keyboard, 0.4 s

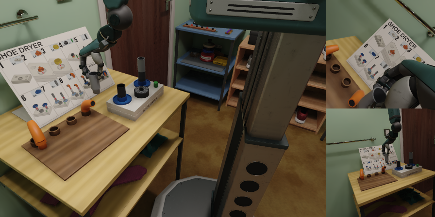R -243 379 717, -3 100 -6, -93 -1 37, 24, tips 15 26 124, 24 65 126, 6 66 125. Base. Camera 577, 1 59 81, 100 -2 0

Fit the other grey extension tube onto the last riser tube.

> d62 r15 w43 e9 x15 thumb 2 1 0
